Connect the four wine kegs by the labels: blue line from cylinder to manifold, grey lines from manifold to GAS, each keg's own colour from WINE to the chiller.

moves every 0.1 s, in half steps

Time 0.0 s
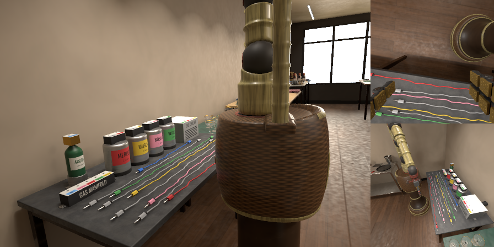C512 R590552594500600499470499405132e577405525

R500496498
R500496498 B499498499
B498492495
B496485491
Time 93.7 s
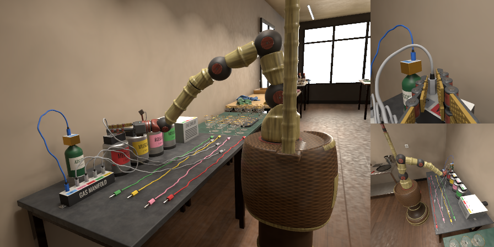C512 R398569552402500482482499598016e539500535

R504494501498500500510
R504492501498500500508
hold
hold
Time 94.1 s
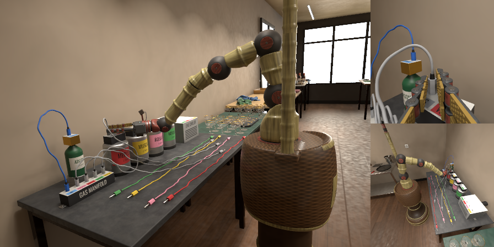C512 R398569553402500482482499598018e540500535

hold
R504494501
Re474476510
Re472476509
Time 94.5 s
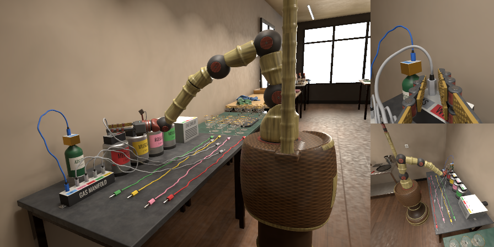C512 R398569553402500482482500598024e539498535

hold
Re487494504
hold
hold
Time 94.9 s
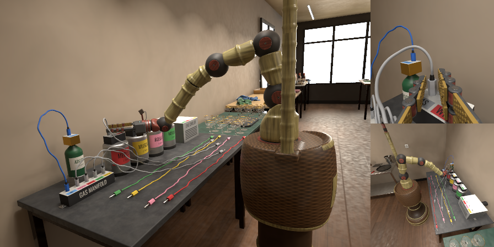C512 R398568553402500482482500598024e538496536

R531486506
R561476511
R592460517
R612454522503498496504
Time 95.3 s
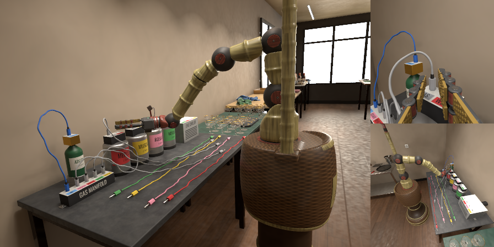C512 R412563555402500482482500598024e545490535

R623458530510492488500
R625466539516488477500
R620484556519484471500
R613500571522484469500
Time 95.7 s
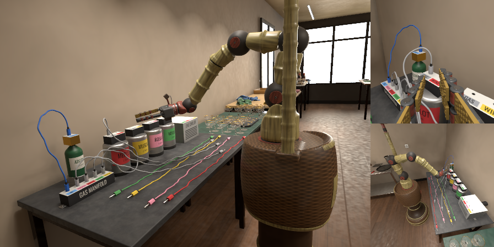C512 R438558564405519475473492596028e563474536

R603520584522484469500
R595530592520484469500
R594538596520484469500
R594538598522484469500
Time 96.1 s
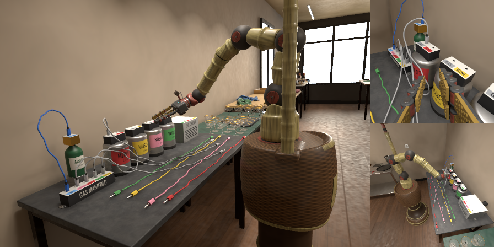C512 R458566583415543470460485591028e569467544

R592538598522484467500
R592538596522484467500
R592538596522486469500
R592538598522486469500
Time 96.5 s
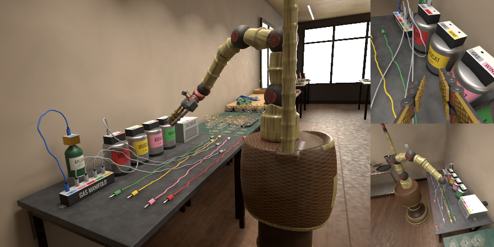C512 R478574604430565469447482583028e571465554

R592538598522486467500
R592538598522484467500
R592538596524484468500
R592536596524486468500
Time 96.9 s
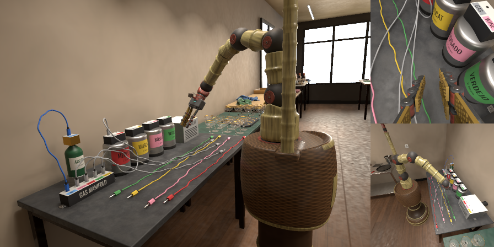C512 R497583624450582474434483573028e571466564

R592536596524486468500
R592536596522486467500
R590536596522484467500
R592536596524484468500
